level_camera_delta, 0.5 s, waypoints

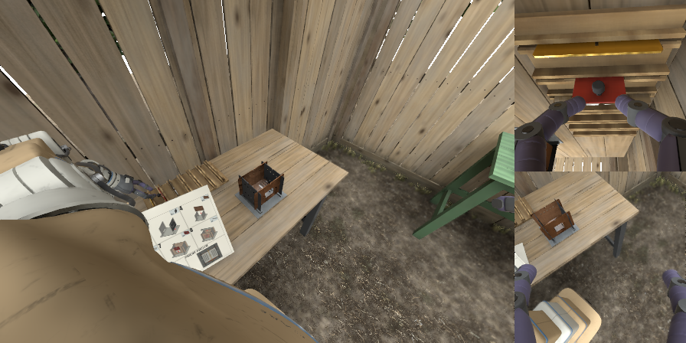R 343 158 102, -9 73 67, 100 8 5, 126, tips 0 -74 146, 0 74 147. L -474 616 467, 40 86 31, -65 3 76, 30, tips 0 24 146, 0 -23 147. Base. Head 36 46. Camera 712, 0 72 69, 100 0 0

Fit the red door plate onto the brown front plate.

R500500500500500500500 L502501501500499501501t500500500i500499500 B500500500
